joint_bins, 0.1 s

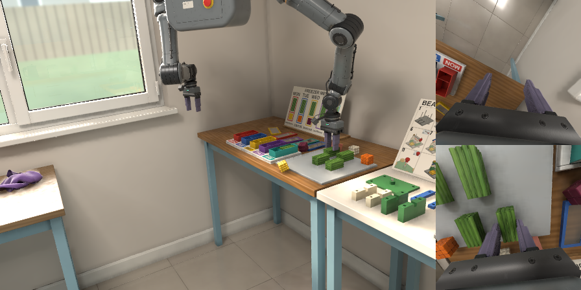R joints 12 55 -64 78 -37 -24 119, 267 -410 853, -1 0 -100, 49 87 0, 34. L joints -19 -9 26 111 -8 -90 -29, 285 360 993, 0 0 -100, 18 98 0, 66. Torso joints 719. Base. Camera -1297 -863 1400, 79 54 -30, 54 -84 -9

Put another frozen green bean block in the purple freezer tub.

127 134 130 139 124 124 133 78 128 128 128 128 128 128 128 180 128 128 128 128
